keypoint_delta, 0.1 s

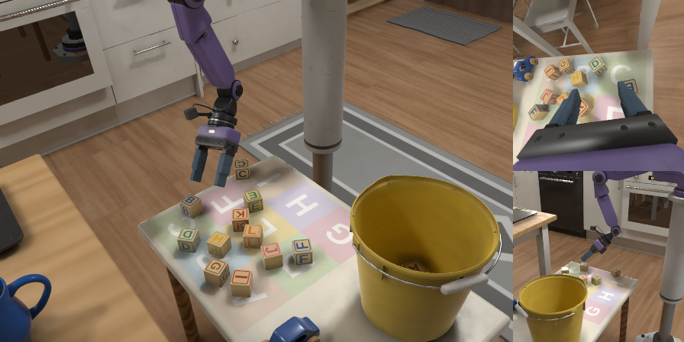R -166 683 864, -28 71 -65, -79 21 58, 68. Camera 797, -5 61 79, 100 8 0

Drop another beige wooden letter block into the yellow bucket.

R475514514485516514495510528
